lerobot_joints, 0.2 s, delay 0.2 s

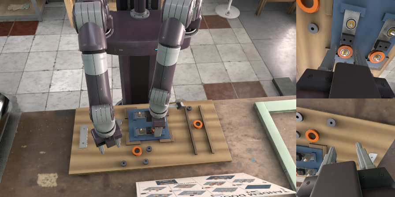R joints -4 47 22 75 0 35 -17, 524 -158 86, 0 1 -100, 35 -94 0, 52. L joints -23 44 28 85 -1 22 -67, 438 33 48, 0 1 -100, -100 0 0, 46. Torso joints 776. Base. Camera 938 -75 899, -61 8 -79, 10 100 3
{"right_j1.pos": -3.8, "right_j2.pos": 47.0, "right_j3.pos": 22.3, "right_j4.pos": 75.2, "right_j5.pos": 0.4, "right_j6.pos": 35.4, "right_j7.pos": -17.2, "right_grip.pos": 55, "left_j1.pos": -22.6, "left_j2.pos": 43.6, "left_j3.pos": 28.5, "left_j4.pos": 85.5, "left_j5.pos": -0.7, "left_j6.pos": 22.5, "left_j7.pos": -66.8, "left_grip.pos": 49, "t1.pos": 775.9, "forward.pos": 0.0, "left.pos": 0.0, "turn_left.pos": 0.0}

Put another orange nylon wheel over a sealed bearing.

{"right_j1.pos": -14.1, "right_j2.pos": 52.5, "right_j3.pos": 21.3, "right_j4.pos": 70.1, "right_j5.pos": -0.1, "right_j6.pos": 36.0, "right_j7.pos": 3.7, "right_grip.pos": 55, "left_j1.pos": -17.9, "left_j2.pos": 35.9, "left_j3.pos": 29.0, "left_j4.pos": 91.8, "left_j5.pos": -0.7, "left_j6.pos": 23.2, "left_j7.pos": -71.6, "left_grip.pos": 55, "t1.pos": 775.8, "forward.pos": 0.0, "left.pos": 0.0, "turn_left.pos": 0.0}
